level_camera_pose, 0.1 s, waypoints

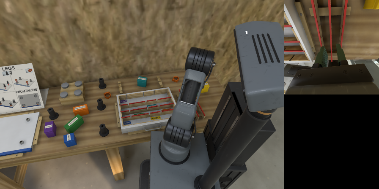R 316 844 806, 0 100 0, 94 0 35, 28. Base. Camera 957, -1 73 69, 100 1 0
R579711451500600500594500535028 B500500500

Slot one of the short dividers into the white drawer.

R587715454500600500596500527028
